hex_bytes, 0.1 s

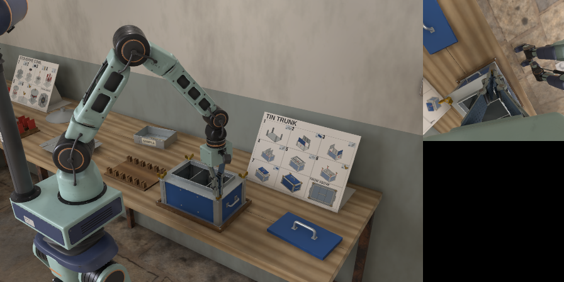R 1 810 1212, 1 100 0, -78 1 -63, 3. Base. Camera 972, -1 45 89, 100 3 0

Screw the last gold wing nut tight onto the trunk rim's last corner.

802805801802809AA8FFD800800800
